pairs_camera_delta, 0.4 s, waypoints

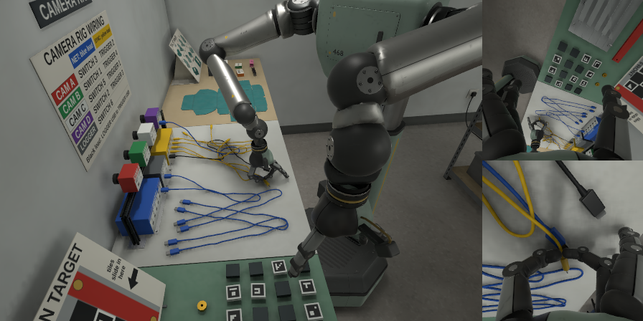R 91 78 1152, 15 81 56, 94 -30 18, 0, tips 0 -10 127, 23 89 139, 0 7 130, -23 90 139. L 160 165 514, 5 79 62, -91 28 -29, 126, tips 0 76 145, 23 -102 129, 0 -74 147, -23 -102 129. Base. Camera 791, -5 -78 -62

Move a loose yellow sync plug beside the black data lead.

R: position x=+1 y=+6 z=+6 rotation rx=+0.1 ry=+0.7 rz=+0.4 thumb thumb_x=+0 thumb_y=-1 thumb_z=+0 index index_x=+0 index_y=+6 index_z=-4 middle middle_x=+0 middle_y=+0 middle_z=-2 ring ring_x=+0 ring_y=+5 ring_z=-3 | L: position x=+0 y=+1 z=+0 thumb thumb_x=+0 thumb_y=+0 thumb_z=+0 index index_x=+0 index_y=+0 index_z=+1 ring ring_x=+0 ring_y=+0 ring_z=+1 | base forward=+0 left=+0 turn_left=+0.0
